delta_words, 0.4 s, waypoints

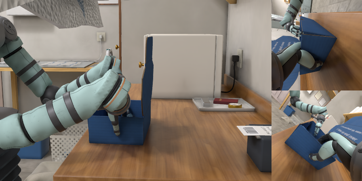R -44 253 895, 5 92 38, 13 -38 91, 35, tips 13 18 104, 18 64 105, 4 66 105. L -14 278 1097, 53 84 -8, 7 5 100, 3, tips 12 -25 104, 18 -40 105, 6 -42 104. Base. Camera 298, 0 17 99, 100 0 0

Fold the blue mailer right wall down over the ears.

R right 2 down 15 away 1 tipnear 12 tipleft 1 close 21t500508499i500491499m500495500 L right 1 down 8 tipright 1 close 3t506464481i497522487m498508495 B500500500
